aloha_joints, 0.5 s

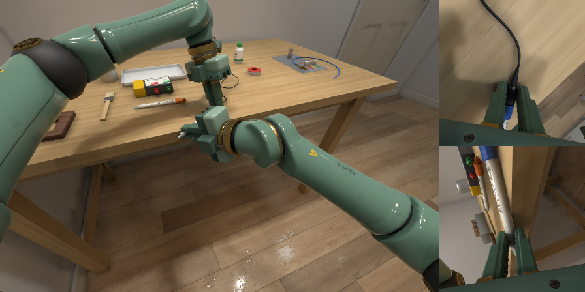R joints 97 -1 -74 89 -126 41 -98, 562 261 8, 14 93 -34, -2 -35 -94, 11. L joints 128 40 -88 69 146 -114 61, 694 256 19, -1 -26 -96, -14 -96 26, 15. Torso joints 46. Camera 297 39 274, 65 34 -68, 46 -89 0
[2.228, 0.707, -1.543, 1.205, 2.547, -1.997, 1.059, 0.14, 1.690, -0.013, -1.294, 1.556, -2.206, 0.710, -1.707, 0.10, 0.046]

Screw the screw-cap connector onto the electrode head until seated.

[2.366, 0.568, -1.755, 1.306, 2.393, -2.106, 1.296, 0.23, 1.691, -0.016, -1.294, 1.556, -2.222, 0.715, -1.692, 0.00, 0.046]
